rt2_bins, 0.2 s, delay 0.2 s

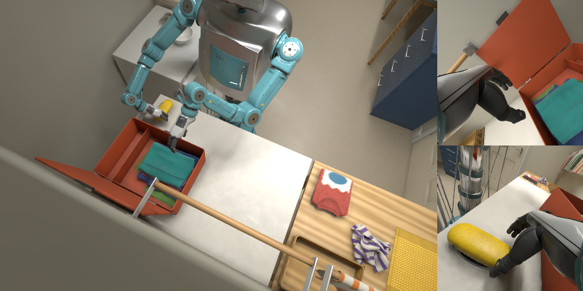R 377 -276 49, -31 -2 -95, -8 100 0, 78, tips 15 -13 123, 21 80 125, 4 81 125. L 557 40 377, 17 1 -98, -98 -9 -17, 65, tips 15 -7 124, 21 -87 125, 4 -87 125. Base. Camera 832 395 1278, -35 -21 -91, -54 84 2

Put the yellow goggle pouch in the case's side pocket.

0 128 128 122 128 128 128 48 128 128 128 128 128 128 128 128 128 128 128 128 128 128 128 82 128 128 128 128 128 128 128 128 128 128 128 128
